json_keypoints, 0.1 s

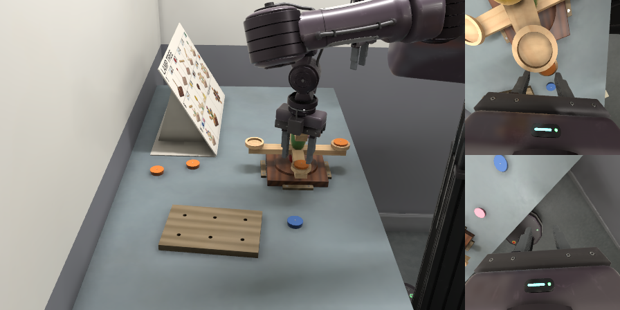R 215 -430 172, 0 0 -100, -42 -91 0, 43. L 312 113 122, 1 2 -100, -98 18 -1, 51. Base. Camera 166 1192 764, 24 -83 -51, -96 -28 1
{"right": {"points": [214.9, -430.6, 291.6, 228.0, -401.5, 171.7, 201.5, -458.7, 171.5]}, "left": {"points": [310.6, 111.2, 242.3, 276.7, 119.5, 122.1, 346.6, 107.0, 122.5]}, "base": [0.0, 0.0, 0.000]}

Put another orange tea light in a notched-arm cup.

{"right": {"points": [214.8, -430.0, 291.8, 228.0, -401.1, 171.9, 201.5, -458.2, 171.8]}, "left": {"points": [351.8, 147.1, 255.2, 317.8, 155.0, 135.0, 387.7, 142.5, 135.4]}, "base": [-0.1, -0.1, 0.000]}
